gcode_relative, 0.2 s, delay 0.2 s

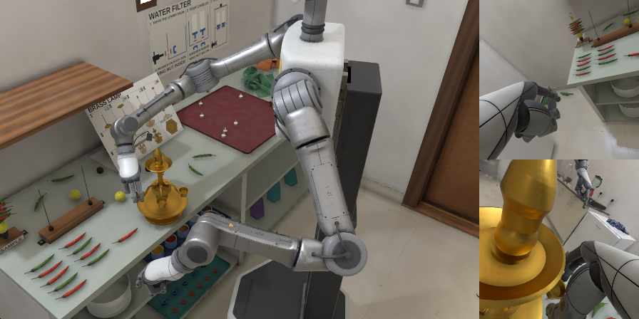R 585 139 139, -11 1 -99, -35 93 5, 46, tips 13 19 134, 26 82 135, 6 82 135, -11 43 71. L 344 563 204, 0 0 -100, -99 -17 0, 0, tips 27 -85 102, 31 -119 131, 6 -43 70, -11 -41 64. Base. Camera 26 1246 1189, 14 -79 -60, -98 -20 2

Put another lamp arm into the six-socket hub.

T1 G91 G1 X1.5 Y2.3 Z10.6 A0.0 B0.0 C0.0 S46.7
